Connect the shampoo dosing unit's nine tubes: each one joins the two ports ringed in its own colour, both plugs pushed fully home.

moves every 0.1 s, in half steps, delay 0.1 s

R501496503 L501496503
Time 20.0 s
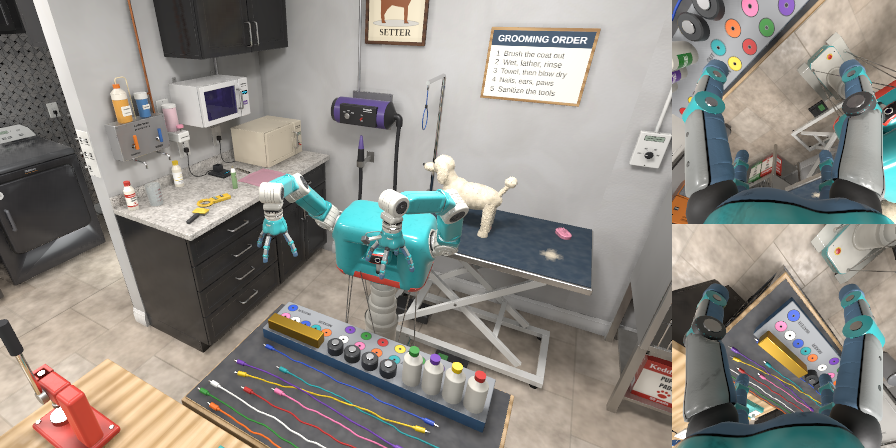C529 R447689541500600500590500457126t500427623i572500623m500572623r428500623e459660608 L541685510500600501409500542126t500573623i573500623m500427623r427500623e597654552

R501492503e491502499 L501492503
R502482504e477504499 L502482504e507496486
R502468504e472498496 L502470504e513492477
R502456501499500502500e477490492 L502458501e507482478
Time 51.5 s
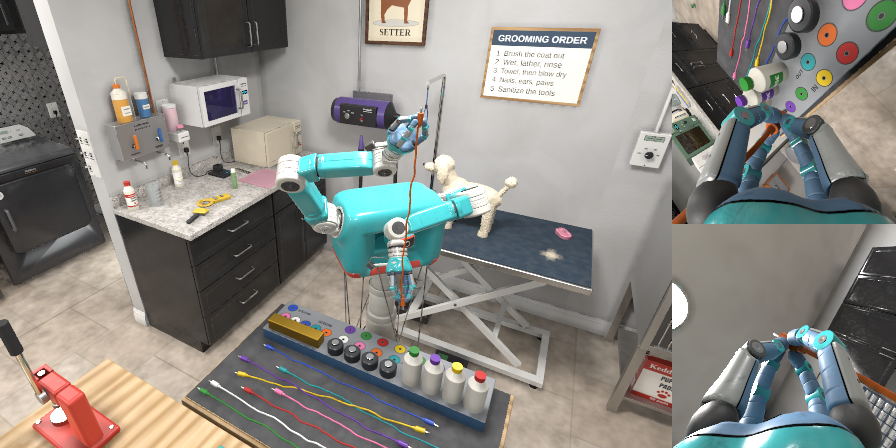C529 R541563490521426436583548472004t500498622i514500623m500515623r494500625e460617546 L542701489501580440428542555005t500502622i512500621m500484622r494500622e608646542

Ri482503490m497481489 Li464498465m498542458 B487483405
R500498500i482503490m497481489 Li464498466m498542458 B488481411
Ri482503490m497481489 Li464498466m498542458 B489479426
Ri482503490m497481489 Li464498466m498542458 B491477434
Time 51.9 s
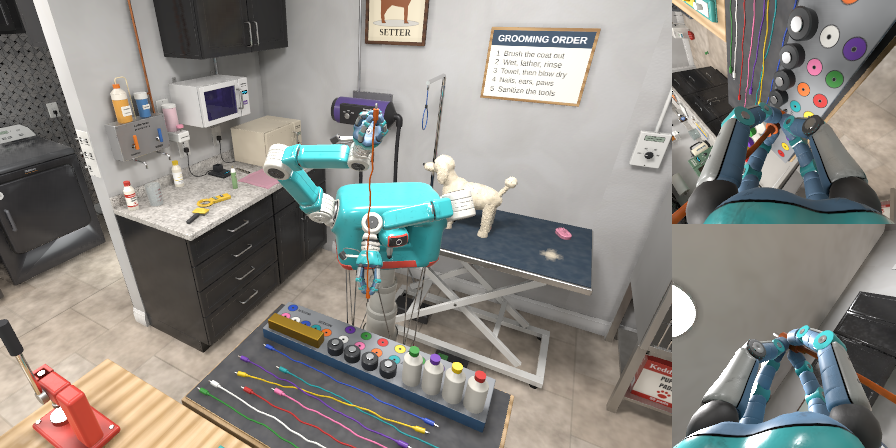C529 R519563500508426433576548456004t500498622i514500623m500515623r494500625e451617570 L519701499489580441441542568005t500502622i512500621m500484622r494500622e595646537

Ri482503489m497481489 Li464498466m498542458 B493476446
R499498497i482503489m497481489 L499498497i464498466m498542458 B494474464
Ri482503490m497481489 Li464497466m498542458 B496473480
Ri482503490m497481489 Li464497466m498542457
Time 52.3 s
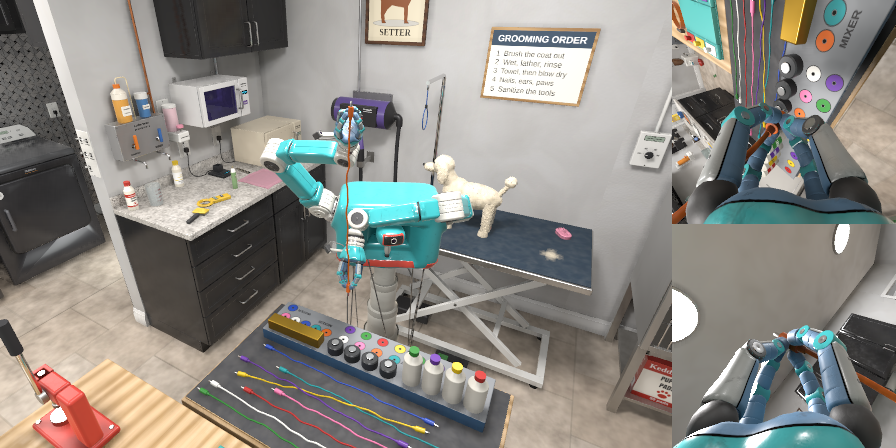C529 R507563505500426432570548448004t500498622i514500623m500515623r494500625e448617582 L507701504482580443449542575005t500502622i512500621m500484622r494500622e588646534

Ri482503490m497481489 L501498503i464497466m498542457
R499498502i482503490m497481489 Li464497466m498542457
R503496502500498500500i482503490m497481489 Li464497466m497542457
Ri482503489m497481489 Li464497466m497542457
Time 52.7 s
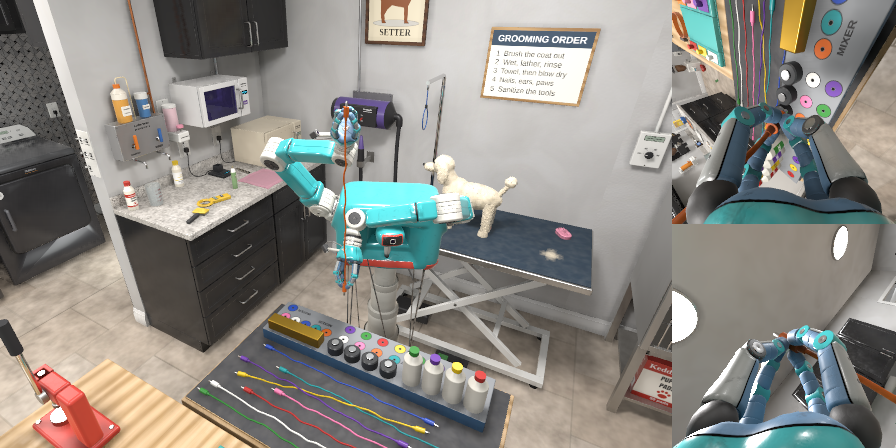C529 R506563506499426433570548446004t500498622i514500623m500515623r494500625e448617582 L506701505481580443450542576005t500502622i512500621m500484622r494500622e588646533

Ri482504489m497481489 L501496503i464497466m497542457
Ri482504489m496481489 Li464497466m497542457
Ri482504490m496481489 Li464497466m497542457
Ri482504490m496481489 Li464496467m497542457
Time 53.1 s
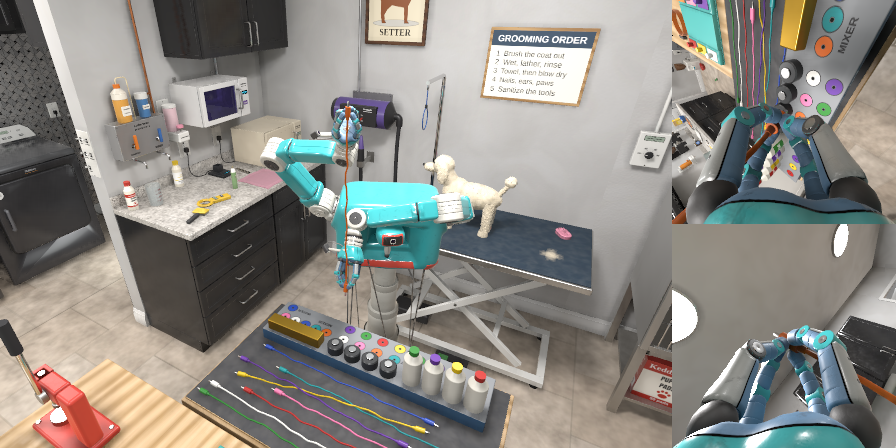C529 R506563506500426432570548447004t500498622i514500623m500515623r494500625e448617582 L507701505481580443450542576005t500502622i512500621m500484622r494500622e588646533

Ri482504490m496481489 Li464496467m497542457 B500500500
Rt500514490i480504488m496479487r526500481 Li464496467m497542457
R501496498t500521484i471503479m497470478r535500470 Li464496467m497542457
R499492509t500524481i468503474m497466473r538500464 L497496505i464496467m497542457
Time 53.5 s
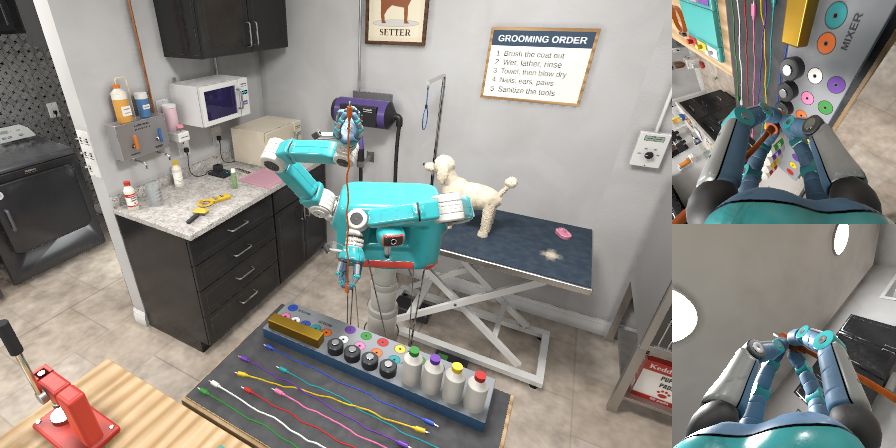C529 R507563503500427432571548448003t500498622i514500623m500515623r494500625e448617580 L508701503482580443449542575005t500502622i512500621m500484622r494500622e589646533

R496490517i467503474m497466473 L495494511i464496467m497542456
R498496506i468503474m497466473r538500464 Li464496468m497542457
L501500498i465496468m497542456
Li465496468m497542456
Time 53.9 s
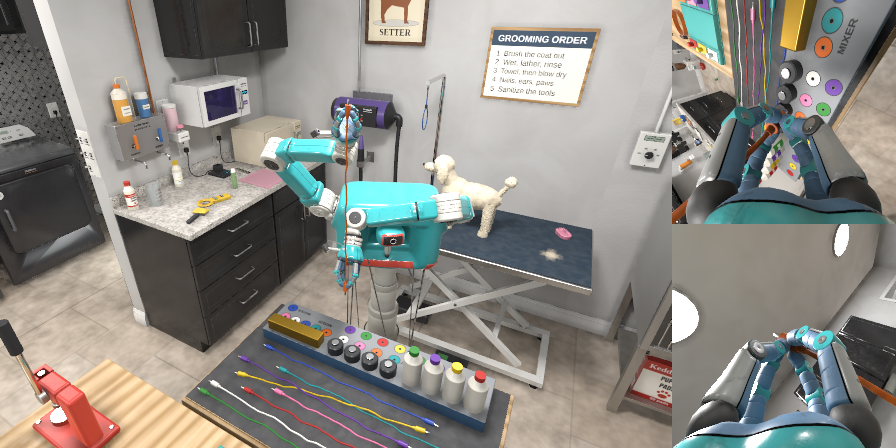C529 R506563506500426432570548448002t500499621i514500623m500515623r494500625e448617582 L506701505481580443450542576005t500502622i512500621m500484622r494500622e588646534

R502496504 L503496502i465496468m497542456
Li465496468m497542456
R503496502 L503496502i465496468m497542456
Li465495468m496542456
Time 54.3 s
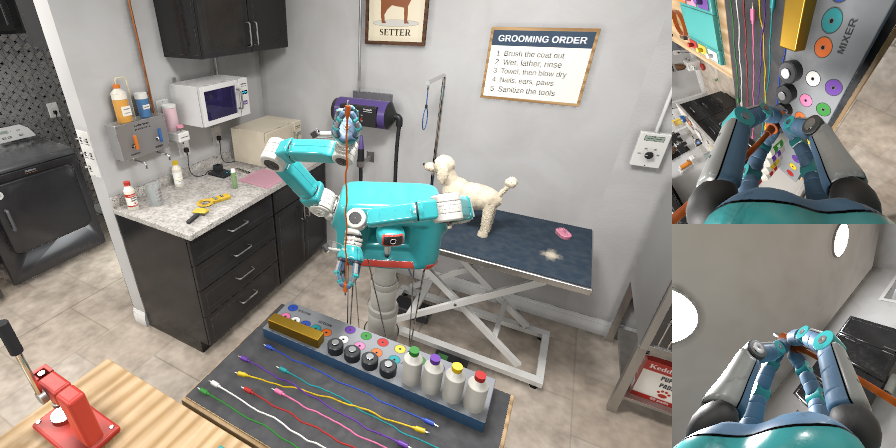C529 R506563506500426433570548447002t500499621i514500623m500515623r494500625e448617582 L507701505481580443450542576005t500502622i512500621m500484622r494500622e588646533

R497506501504500498500 L504500498i465495468m496542456
R492516504511498495500 L507504497501502498500i465495469m496542456
R486530507521496490500 L509504497503504499500i465495469m496542456
R480546506529496485500 L511504495503504499500i465495469m496542456
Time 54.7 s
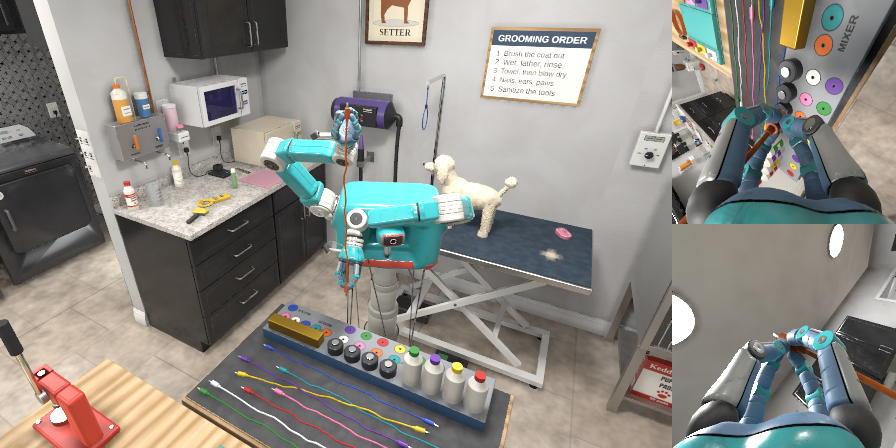C529 R505566506498430428572549451002t500499621i514500623m500515623r494500625e446617583 L508702504481581444451542577005t500502622i512500621m500484622r494500622e590647532

R475556505534498481500 L511504495501504498500i465495469m496542456
R474564507539498478500e482502524 L511504495501504498500i465495469m496542456
R477566506539500473500e488498521 L513506494504504498500i465495470m496542456
R477566506538504472500e493500514 L520510492504506498500i466495470m496542456
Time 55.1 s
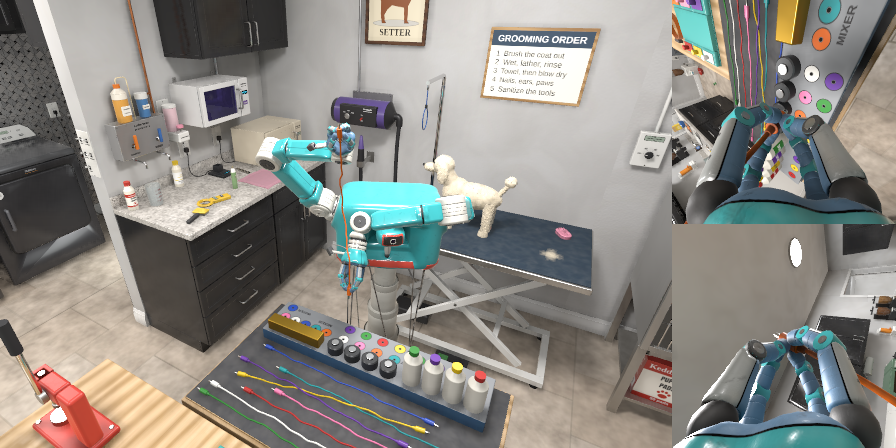C529 R500580506491453412581548466002t500500621i514500623m500515623r494500625e442618588 L510703502480582446454541579005t500502622i512500621m500484622r494500622e593648531

R478566505536506471500e497500508 L522512488504506498500i466495470m496542456
R479566503534510467500e502498501 L523512487505506496500i466495470m496542455
R480564506530512465500e507496497 L522512488505506496500i466495470m496542455
R482564505530514465500e509496494 L524512489504506498500i466494470m496542455
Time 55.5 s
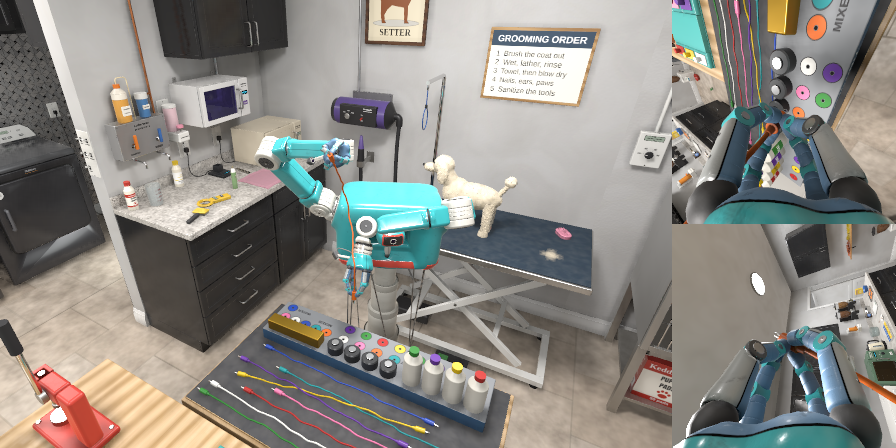C529 R494596507478481404589535472002t500500621i513500623m500515623r494500625e442618589 L515707500480584450458539582005t500502622i512500621m500484622r494500622e598649528

R485562505528516465500e512496489 L524512489506508499500i466494470m496542455
R487562506524520463500e514496485 L526514486507508497500i466494470m496542455
R488562504520522463500i467500473e517496482 L526516486505508496500i466494471m496542455
R489562505518524462500e515498481 L526516486505508496500i466494471m496542455
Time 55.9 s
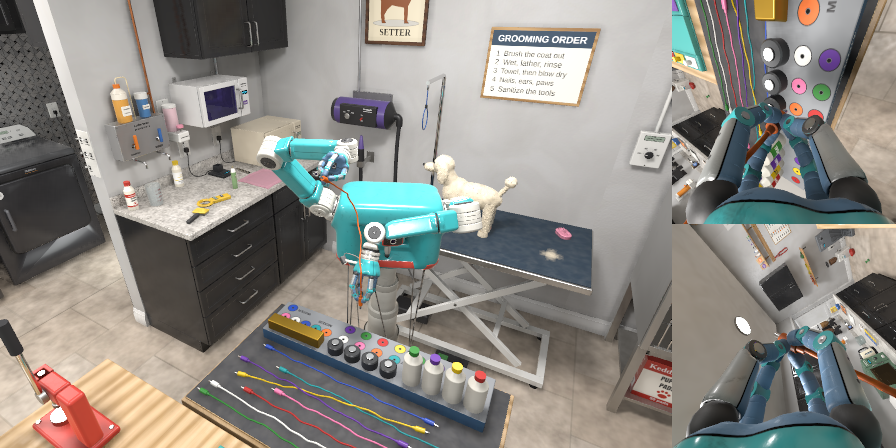C529 R491611508464508407592515465002t500500621i513500623m500515623r494500625e445617586 L520710497478586454464536586005t500502622i512500621m500484622r494500622e604652525

R491562506515524462500e516500479 L526514486507508497500i466494471m496542455
R492560504513526463500 L526514486507508497500i466494471m496542455
R494562506510528463500 L526514486505508496500i466494471m496542455
R496562507505528463500 L523514487505508496500i466494471m496542455
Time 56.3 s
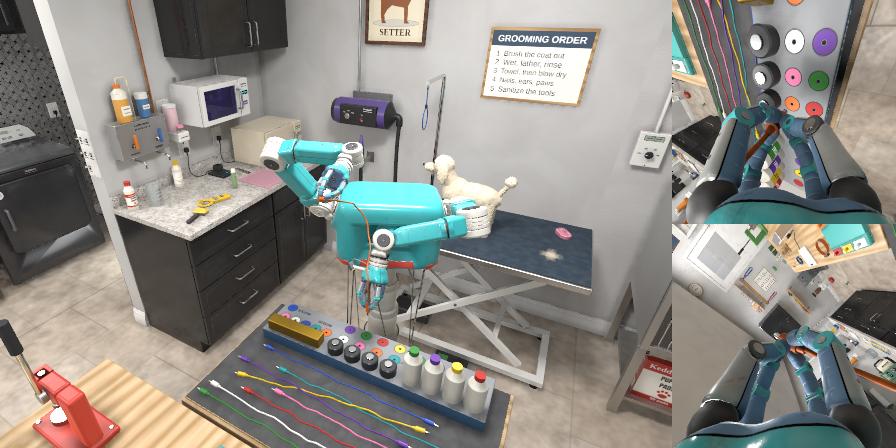C529 R488626509452530417585494448002t500500621i513500623m500515623r494500625e448618581 L526714493478589460470533590005t500502622i512500621m500484622r494500622e610655523

R497560508503528463500e512504479 L523514487505508496500i467494471m496542455
R497562508501530462500e515496491 L526514486504508498500i467494472m496542455
R500562507498530463500e514496493 L525514488506508499500i467494472m496542455
R501560506495530463500e508504484 L525514488507506497500i467494472m496542455
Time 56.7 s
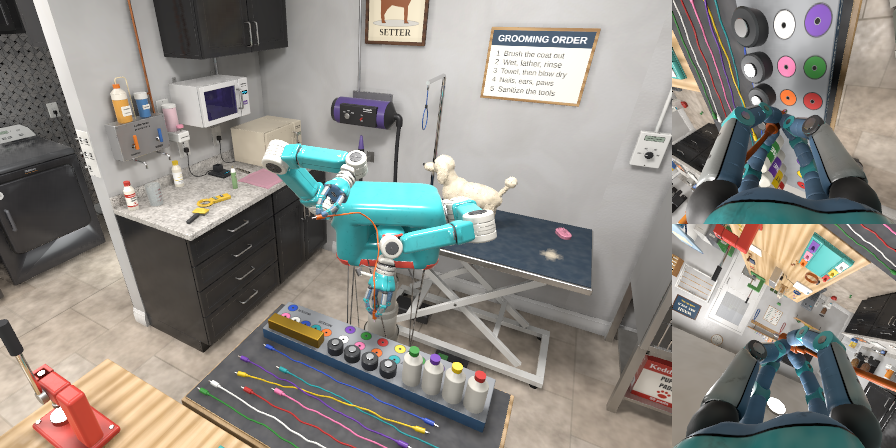C529 R488641510446546429567473431002t500500621i513500622m500515623r494500625e451618578 L531718490477591464477531592004t500502622i512500621m500484622r494500622e615658521

R501562506494530462500e503512478 L517514485505506496500i467493472m496542455
R503564507491530463500e500514478 L508516484502506497500i467493472m495542455
R504564508490528465500 L505514484503504499500i467493473m495542455
R504562508487528465500 L504512486503504499500i467493473m495542455
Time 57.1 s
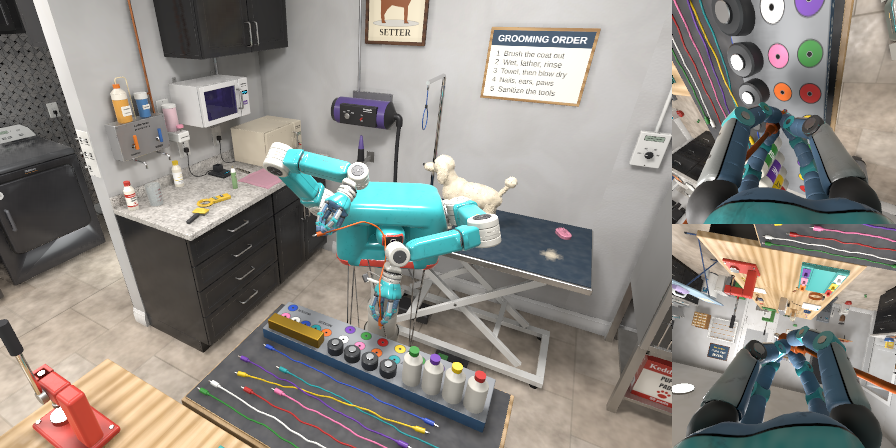C529 R488656511445557439539453421002t500500621i513500622m500515623r494500625e451620573 L534722487478592468482528594004t500502622i512500621m500484622r494500622e616661520

R506562506485528464500 L504512486504504498500i467493473m495542455
R508566505484526463500 L504514483502504497500i467493473m495542454
R508568505482524462500 L500512486501504498500i467493473m495542454
R508568505482524462500e488520485 L497510491i467493473m495542454
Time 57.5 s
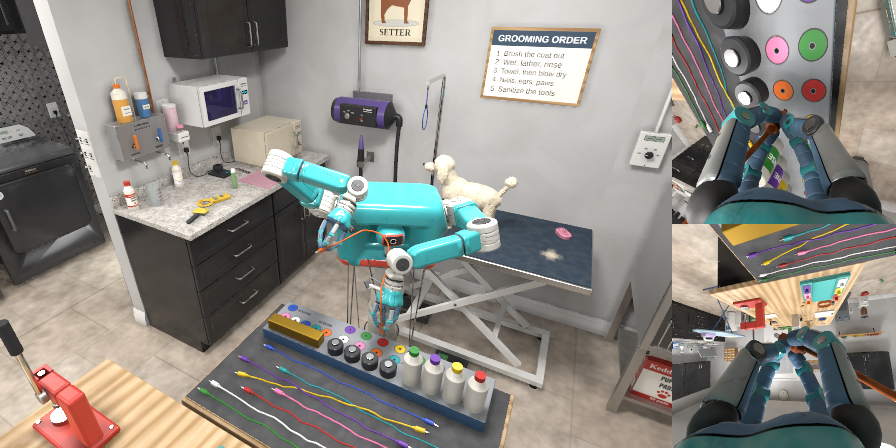C529 R490671512450565442508437423002t500500621i513500622m500515623r494500625e449625568 L535726483478593471485526595004t500502622i512500621m500484622r494500622e615664519

R508570505482524462500 L494506491500502500500i468493473m495542454
R509574504482522462500 L494506491501502498500i468493473m495542454
R508578503483520460500 L492506490i468493473m495542454
R507578500481520459500t500521482 L492508490i468493474m495542455
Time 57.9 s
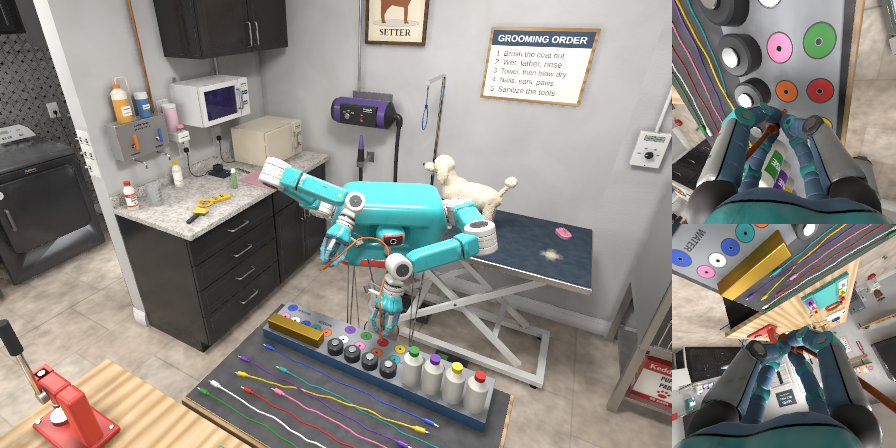C529 R492688512459570441476430433002t500500621i513500622m500515623r494500625e446632563 L534728480478594472487525596004t500502622i512500621m500484622r494500622e613666519

R507580497481520459500 L496506492i468492474m495542454
R508584496481518459500 L496502495500502500500i468492474m495542454
R505584489483516460500 L495502497i468492474m495542454
R501584484485514461500 L495502497i468492474m495542454
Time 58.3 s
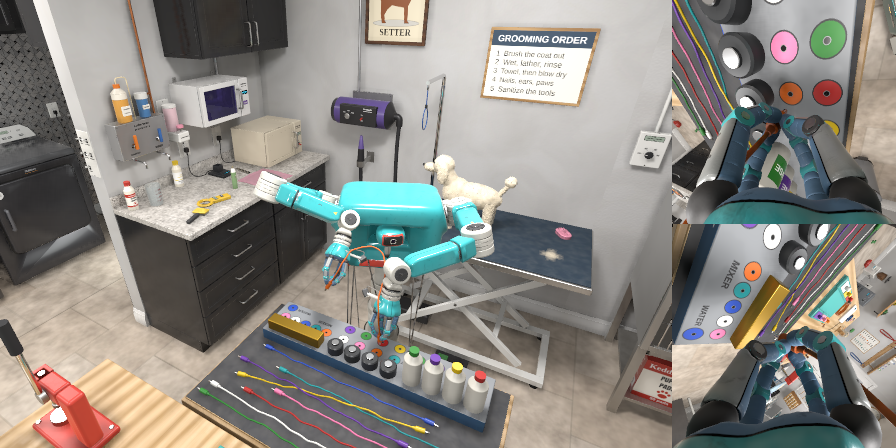C529 R494707511472572436446433448002t500500621i513500622m500515623r494500625e442643557 L533730478478594473487525596004t500502622i512500621m500484622r494500622e611668519

R498578482487512465500 L498500496i468492474m495542454
R495568478491510470500 L498500496i468492474m495542454
R492556476494506477500 L497500498i468492474m495542454
R489544476495504482500 Li468492475m495542454
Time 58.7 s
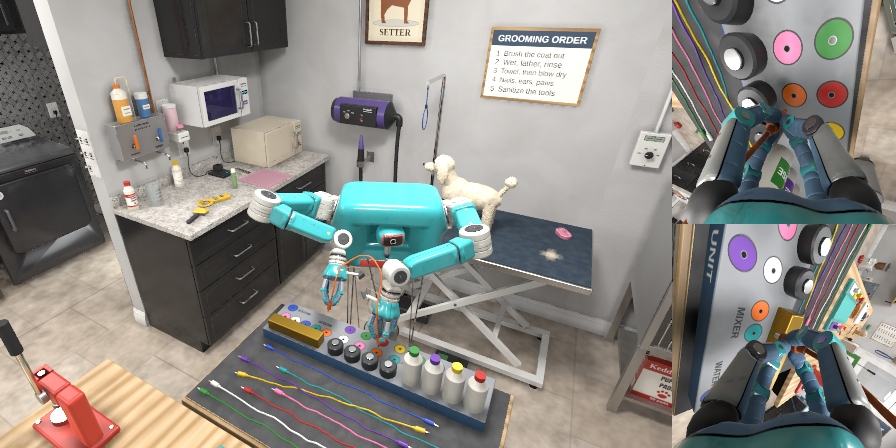C529 R493724506484571432427445459002t500500621i513500622m500515623r494500625e436658554 L532731477478594473487525596004t500502622i512500621m500484622r494500622e610669519

R489530481495504489500e488526500 Li469492475m495542454
R491518485497502493500e492512502 Li469492475m495542454
R494508491498500496500 Li469492475m495542454
R497502498 L501496503i469492475m495542454
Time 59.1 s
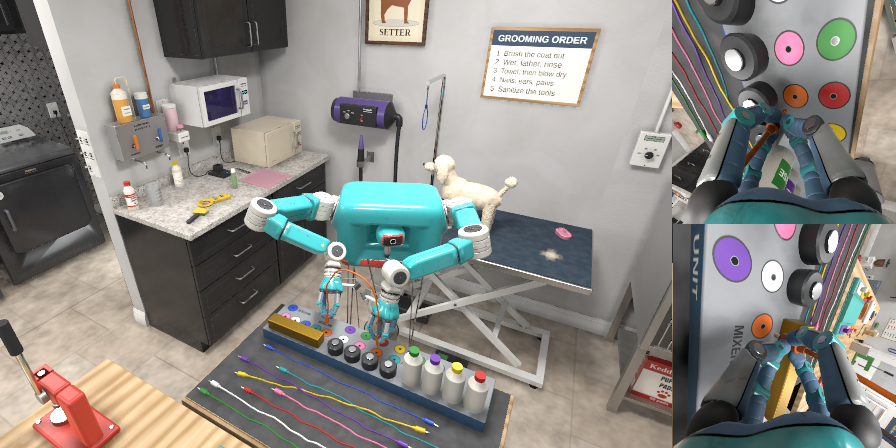C529 R491731501489571430422450462002t500500621i513500622m500515623r494500625e434662554 L532731477478594473487525596004t500502622i512500621m500484622r494500622e610669519

Li469491475m495542454
Li469491475m495542454
Li469491475m495542454
R501496503 Li469491476m495542454
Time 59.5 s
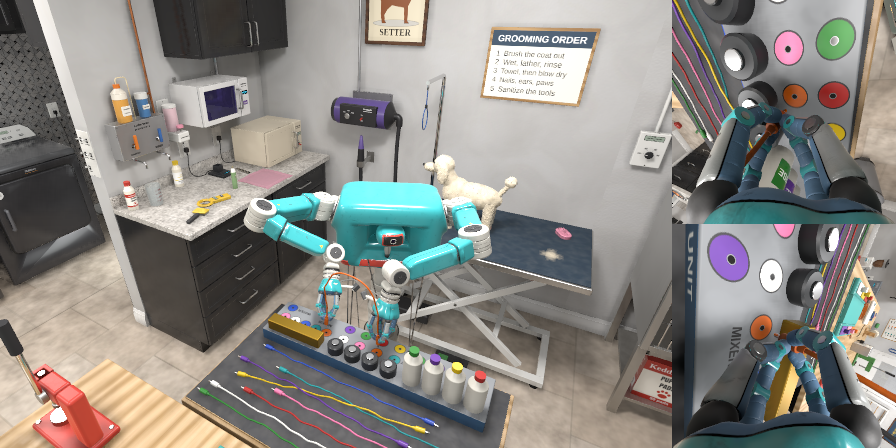C529 R491731501489570430422450462002t500500621i513500622m500515623r494500625e434662554 L532731477478594473487525596004t500502622i512500621m500484622r494500622e610669519

Li469491476m495542454
Li469491476m495542454
Li469491476m495542454
Li469491476m495542454
